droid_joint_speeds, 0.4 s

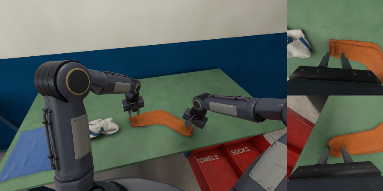R joints 11 38 21 102 -43 53 -115, 468 -185 860, 0 0 -100, 49 87 0, 42. L joints -18 36 -10 97 -18 52 50, 480 144 897, 0 0 -100, 46 -89 0, 36. Torso joints 486. Base. Camera 53 13 1502, 69 12 -71, 17 -99 0

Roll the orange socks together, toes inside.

[-0.05, -0.03, 0.05, -0.08, 0.06, 0.13, -0.01, 0.58, -0.10, -0.23, 0.02, -0.17, 0.04, 0.42, -0.02, 0.67, 0.000, 0.000, 0.000, 0.000]
